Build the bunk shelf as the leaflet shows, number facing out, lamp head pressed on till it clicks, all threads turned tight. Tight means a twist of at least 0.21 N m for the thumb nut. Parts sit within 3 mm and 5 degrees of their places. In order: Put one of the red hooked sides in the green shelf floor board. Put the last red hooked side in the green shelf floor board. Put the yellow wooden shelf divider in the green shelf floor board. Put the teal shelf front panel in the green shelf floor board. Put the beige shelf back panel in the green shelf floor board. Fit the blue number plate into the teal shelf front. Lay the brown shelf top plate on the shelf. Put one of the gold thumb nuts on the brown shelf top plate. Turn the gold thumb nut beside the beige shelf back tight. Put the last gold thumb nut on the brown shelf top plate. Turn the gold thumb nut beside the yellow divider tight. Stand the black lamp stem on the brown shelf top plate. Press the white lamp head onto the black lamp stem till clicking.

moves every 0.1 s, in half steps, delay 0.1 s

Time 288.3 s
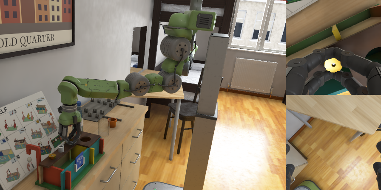C519 R587616775475590536588505548126t518426647i518574647m482574647r482426647e581572680 L432644495500600500583500556000t519504644i518498645m482497645r482502645e501583529

L504498502500612500500
L504498500500612500500
L504498500500612500500
L504498500500612500500t499490495
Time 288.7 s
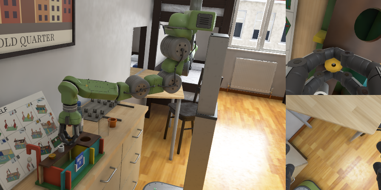C519 R588616775475590536588505548126t518426647i518574647m482574647r482426647e581572680 L432644495499600500599501488000t519504644i518498645m482497645r482502645e501585529

L504498500500612500500
L504498500500612500500r500480489
L504498500500612500500
L504498498500612500500
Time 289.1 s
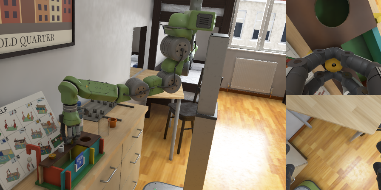C519 R588616775475590536588505548126t518426647i518574647m482574647r482426647e581572680 L432644496500600500559501419000t519504644i518498645m482497645r482503645e501588529

L504498498500610500500
L502498498498610500500
L502498498498612500500
L502498498500612500500
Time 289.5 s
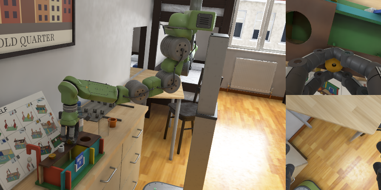C519 R588616775475590536588505548126t518426647i518574647m482574647r482426647e581572680 L432644496500600500471500404000t519504644i518499645m482498645r482503646e501592529

L502498498500610500500
L502498498500610500500r500479488
L502498498500610500500
L502498498500598500500
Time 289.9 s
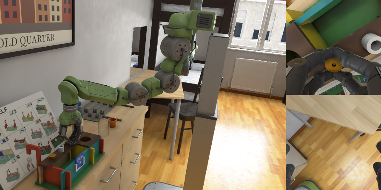C519 R588616775475590536587505548126t518426647i518574647m482574647r482426647e581572680 L432644496500600500411500455000t519504644i518499645m482498645r482503646e500595528

L500498498500558500500
Li500519489m500518490r500480489e494534498
Lt499494497i500515492m500514493r500485492e496532498
Lr500484492e496532500
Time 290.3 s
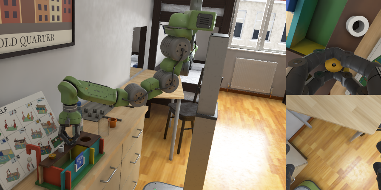C519 R588616775475590536587505548126t518426647i518574647m482574647r482426647e581572680 L432644495501600500401501489000t519504644i518499645m482497645r482503646e500595528

hold
hold
L502498500i500514492m500514493r500485492
Lt499499499i500506496m500506496r500493496
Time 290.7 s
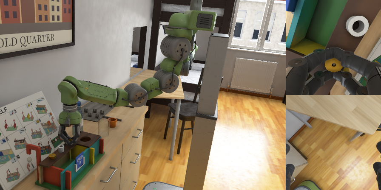C519 R588616775475590536587505548126t518426647i518574647m482574647r482426647e581572680 L432644495501600500401501489000t519504644i518499645m482497645r482503646e500595528

L500498500500500502500t499506501i500494500m500495500r500505499
Lt499509502i500487501m500489501r500511501
Lt499510503i500486502m500487502r500514502
Lt500508502i500487502m500488502r500513502
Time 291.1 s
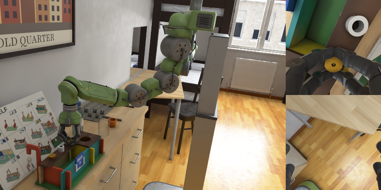C519 R587616775475590536587505548126t518426647i518574647m482574647r482426647e581572680 L432644495500600500401500489000t519509645i518494645m482493645r482506645e500595528

Lt500503501i500493501m500495501r500506501
Lt500499500i500499500m500500501r500499500
L502500498500488500500i500503500m500502500
L502500498500448500500r500498500
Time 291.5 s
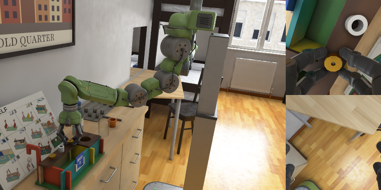C519 R588616775475590536588505548126t518426647i518574647m482574647r482426647e581572680 L432644496500600500401500488016t518515647i518483647m482484647r482516647e500595528

L504498498500412500500
L504498498500398500500
L502498500500394500500
L502500500500394500500
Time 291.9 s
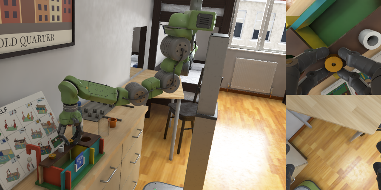C519 R588616775475590536587505548126t518426647i518574647m482574647r482426647e581572680 L432644495500600500426500433013t518514647i518486647m482485647r482515647e501593529

L500500500502394500500
L502500498502394500500
L502500498500394500500
L502498498500394500500
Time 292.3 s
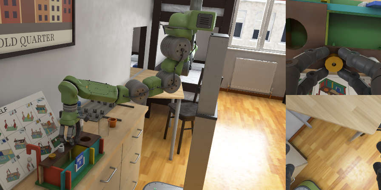C519 R587616775475590536587505548126t518426647i518574647m482574647r482426647e581572680 L432644495500600500495500400012t518514647i518486647m482485647r482515647e501589529

L502498498500396500500
L502498500500396500500
L502500500500394500500
L502500498502394500500e500490500
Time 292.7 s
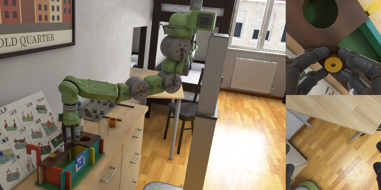C519 R588616775475590536587505548126t518426647i518574647m482574647r482426647e581572680 L432644496500600500559500419012t518514647i518486647m482485647r482515647e501586529

L502500498502394500500
L502498498500396500500
L502498500500394500500
L502498500500394500500
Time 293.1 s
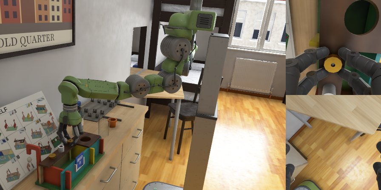C519 R588616775475590536587505548126t518426647i518574647m482574647r482426647e581572680 L432644495500600500600500494012t518514647i518486647m482485647r482515647e501583529

L502498498500394500500
L502498498500396500500
L500500498500396500500
Re500498500 L502500500500396500500e500500500
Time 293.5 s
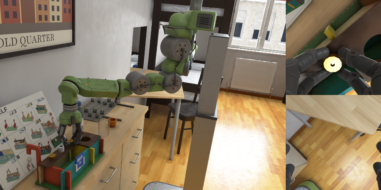C519 R588616775475590536587505548126t518426647i518574647m482574647r482426647e581572680 L432644495500600500576500565012t518514647i518486647m482485647r482515647e501579529

L502498500500394500500
Re500498500 L502498500500394500500e500504500
L500496498500394500500e500502500
L502500498500394500500
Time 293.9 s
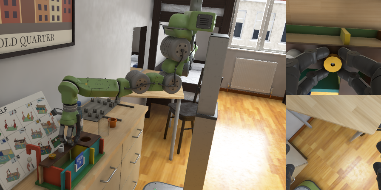C519 R588616775475590536588505548126t518426647i518574647m482574647r482426647e581572680 L432644496500600500518500598012t518514647i518486647m482485647r482515647e501579529

Re500498500 L502500498500394500500e502502500
L502500498500394500500
L502500500500408500500
L502498500500446500500
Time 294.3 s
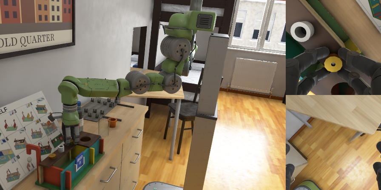C519 R588616775475590536588505548126t518426647i518574647m482574647r482426647e581571680 L432644495500600500443500582012t518514647i518486647m482485647r482515647e501579529

hold
hold
Lt500498500i500502500m500502500r500498500
Lt500494500i500506500m500506500r500494500
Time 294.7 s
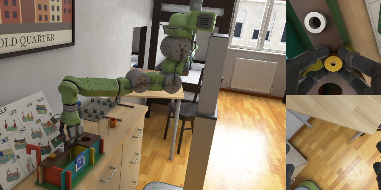C519 R588616775475590536588505548126t518426647i518574647m482574647r482426647e581571680 L432644496500600500425500567012t518514647i518486647m482485647r482514647e501578529

hold
Lt500494500i500506500m500506500r500494500
Lt500494500i500506500m500506500r500494500
Lt500498499i500503499m500502499r500498499
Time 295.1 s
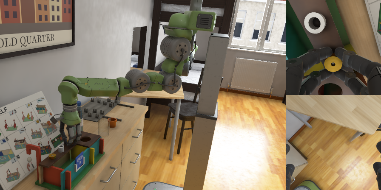C519 R587616775475590536587505548126t518426647i518574647m482574647r482426647e581571680 L432644496500600500425500567001t518508648i518491648m482492647r482508647e501578529

Lt500492496i500511495m500509496r500491496
Lt500488494i500517492m500516493r500484493
Lt500486493i500520490m500518491r500482491
L502498500500510500500t500487494i500519490m500519490r500480490
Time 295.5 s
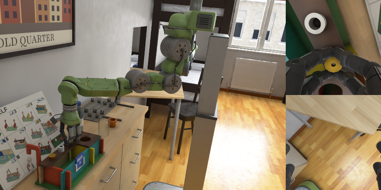C519 R587616775475590536587505548126t518426647i518574647m482574647r482426647e581571680 L432644495500600501425500567000t519503645i518496646m482497645r482504646e501578529

L502498500500526502500t499490495i500516492m500514493r500485492
L502498500500558502500t499492496i500515492m500513493
Re500498500 L502498500500588500500t499492496i500516492e500520500
L502498500500606500500t499490495i500518490m500516492r500483491
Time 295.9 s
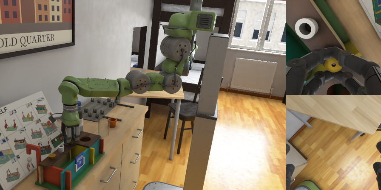C519 R588616775475590536587505548126t518426647i518574647m482574647r482426647e581571680 L432644495500600500449500586000t520502645i518496646m482498645r482504646e501579529

L502498500500610500500t499488494i500520489m500518490r500480489
L502498500500610500500t499487493i500522487m500519489r500479488
L502498500500610500500
L502498500500610500500
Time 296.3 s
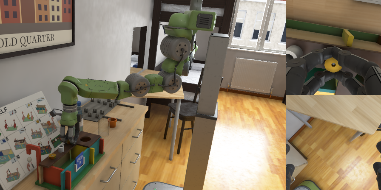C519 R588616775475590536587505548126t518426647i518574647m482574647r482426647e581571680 L432644495500600500536500593000t520501645i518495646m482498645r482504646e501583529

L502498500500612500500
Re498500500 L502498500502612500500e500522500
L502498500502612500500
L502498500500610500500
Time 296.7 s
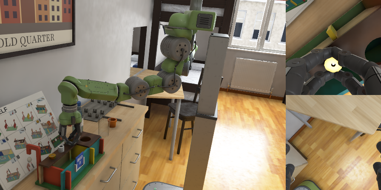C519 R588616775475590536588505548126t518426647i518574647m482574647r482426647e581571680 L432644495500600500588500547000t520501645i518495646m482498645r482504646e501586529

L502498500500610502500
L502498500500612500500
L502498500500610500500
L504498500500610500500
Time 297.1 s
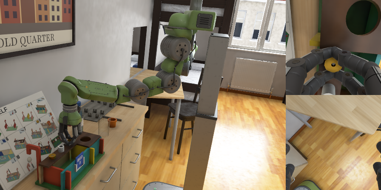C519 R588616775475590536587505548126t518426647i518574647m482574647r482426647e581571680 L432644495500600500594500467000t520501645i518495646m482498645r482504646e501590529

L504498500500610500500
L504498500500612500500
L504496500500612500500
Re500500500 L504496500500610500500e496520498
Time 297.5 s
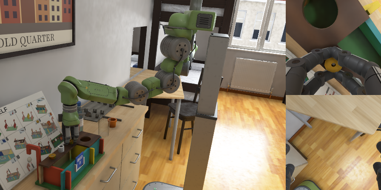C519 R587616775475590536588505548126t518426647i518574647m482574647r482426647e581571680 L432644495500600500531500405000t520501645i518495646m482498645r482504646e500593528

L504498500500610500500
L502498500500610500500
L502496500500610500500
L502496500500610502500
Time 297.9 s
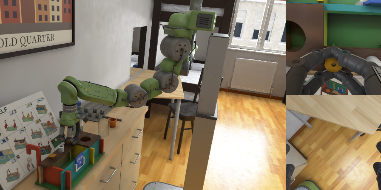C519 R588616775475590536587505548126t518426647i518574647m482574647r482426647e581571680 L432644496500600500453500412000t520501645i518495646m482498645r482505646e500596528

L502498498500612502500
L502498498500612500500
L502496498500610500500
L502496498500578500500
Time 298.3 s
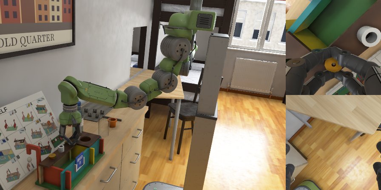C519 R588616775475590536587505548126t518426647i518574647m482574647r482426647e581571680 L432644496500600500403500474000t520501645i518495646m482498645r482505646e499599528

L502498500500534500500
hold
Lt499491495i500519490m500515492r500482490
Lt498492496i500516492m500512494r500484492
hold
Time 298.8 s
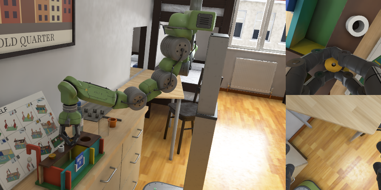C519 R587616775475590536587505548126t518426647i518574647m482574647r482426647e581571680 L432644495500600500401500489000t520501645i518495646m482498645r482505646e499599528

L502496500
Lt499492496
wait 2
Lt499493496r500485492
Lt499499498i500508495m500505496r500492495
Lt499508501i500497499m500494500r500503499
Lt499513502i500490501m500488502r500509501
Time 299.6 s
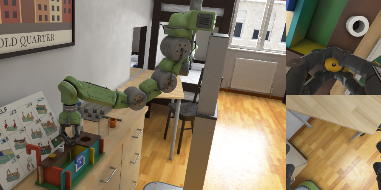C519 R587616775475590536587505548126t518426647i518574647m482574647r482426647e581571680 L432645495500600500401501489000t520502645i518496646m482498645r482505646e499599528

Lt499513502i500489501m500487502r500511501
Lt499510501i500490501m500488502r500510501
Lt499503500i500496500m500495501r500504500
Lt500499500i500499500m500499500
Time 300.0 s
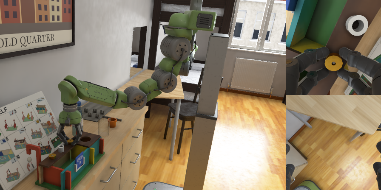C519 R588616775475590536588505548126t518426647i518574647m482574647r482426647e581571680 L432644496500600500401500489016t518516647i518485647m482484647r482515647e499599528

L502500498500488500500i500501500m500502500r500499500
L502498498500448500500
L502498500500412500500i500501500r500499500
L502500500500398500500
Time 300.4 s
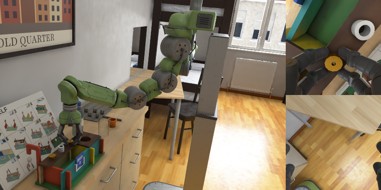C519 R587616775475590536587505548126t518426647i518574647m482574647r482426647e581571680 L432644496500600500406500465014t519515647i518485647m482485647r482515647e499598528

L502500498500394500500
L502500498500394500500e502494500
L500498498500394500500
L500498500500396500500
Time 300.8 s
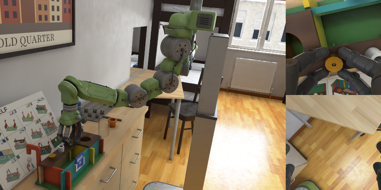C519 R588616775475590536588505548126t518426647i518574647m482574647r482426647e581571680 L432644496500600500467500406013t519515647i518485647m482486647r482515647e500596528

L502498500500396500500
L502500498500394500500
L502498498500394500500
L502498500500394500500
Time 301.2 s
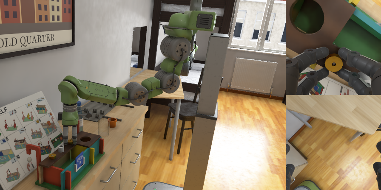C519 R588616775475590536587505548126t518426647i518574647m482574647r482426647e581571680 L432644496500600500534500406013t519515647i518485647m482486647r482515647e500593528

L502498500500394500500
L502500498500396500500e502490500
L502500498500396500500
L502500498500394500500
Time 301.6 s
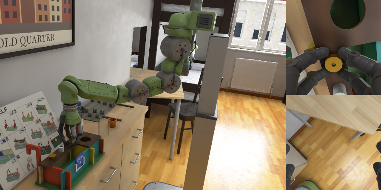C519 R588616775475590536588505548126t518426647i518574647m482574647r482426647e581571680 L432644496500600500590500456013t519515647i518485647m482486647r482515647e501590529

L502500500500394500500
L502498498500394500500
L502498500500394500500e502490500
L502498498500394500500
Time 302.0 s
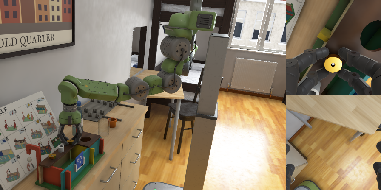C519 R588616775475590536588505548126t518426647i518574647m482574647r482426647e581571680 L432644496500600500591500542013t519515647i518485647m482486647r482515647e501586529

L502498498500396500500
L502498498500396500500
L502500500500394502500
L502500500500394500500
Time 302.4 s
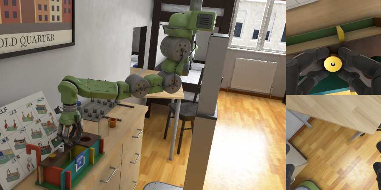C519 R587616775475590536588505548126t518426647i518574647m482574647r482426647e581571680 L432644496500600500535500594013t519515647i518485647m482486647r482515647e501583529

L502498500500396500500
L502498498500396500500e500488500
L502500498500394500500
L500498498500394500500
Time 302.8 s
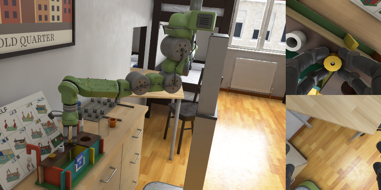C519 R588616775475590536587505548126t518426647i518574647m482574647r482426647e581571680 L432644496500600501469500595013t519515647i518485647m482486647r482515647e501580529

L502498500500408500500
L502498500500446500500
hold
hold
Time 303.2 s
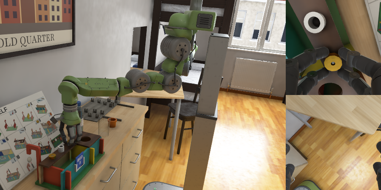C519 R588616775475590536587505548126t518426647i518574647m482574647r482426647e581571680 L432644496500600501425500566013t519515647i518485647m482486647r482515647e501577529

L502500498
hold
hold
L502500498
hold
L502500498
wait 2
Lt500496500i500504500m500504500r500496500
Lt500495500i500505500m500505500r500495500
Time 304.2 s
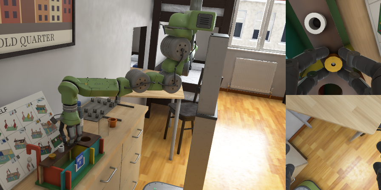C519 R588616775475590536587505548126t518426647i518574647m482574647r482426647e581571680 L432644495500600501425500567013t519514647i518485647m482486647r482515647e501578529

Lt500495500i500505500m500505500r500495500
Lt500495500i500505500m500506500r500495500
Lt500495500i500505500m500506500r500495500
Lt500495500i500505500r500495500
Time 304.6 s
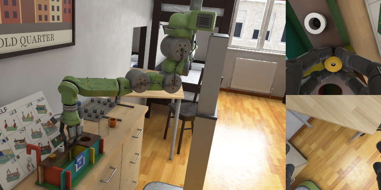C519 R588616775475590536587505548126t518426647i518574647m482574647r482426647e581571680 L432644495500600501425500567000t519508647i518491647m482492647r482508647e501578529

Lt500495498i500507497m500507497r500494497
Lt500490495i500515493m500515493r500485493
Lt500485492i500522488m500522488r500479489
Lt499485492i500523488m500522488r500478488
L502498498500504500500t499487493m500522488r500478488
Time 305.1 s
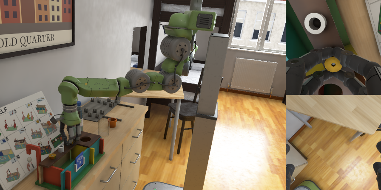C519 R587616775475590536587505548126t518426647i518574647m482574647r482426647e581571680 L432645495500600501425500567000t519502645i518496646m482498645r482504646e501578529

L502498498500518500500t499491496i500516492m500515492r500484492
L502498498500540502500t499492496i500515492m500513493r500485492
Re500500498 L502498500500572502500e502518502
L502498500500598500500i500515492r500485492
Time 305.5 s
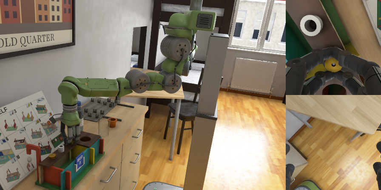C519 R588616775475590536588505548126t518426647i518574647m482574647r482426647e581571680 L432644495500600500436500577000t519502645i518496646m482498645r482504646e501578529

L502498500500610500500t499491495i500517491m500515492r500483491
L502498500500610500500t499489495i500519490m500517491r500481490
L502498500500610500500t499488493i500521488m500519489r500479488
L502498500500610500500i500522488r500478488
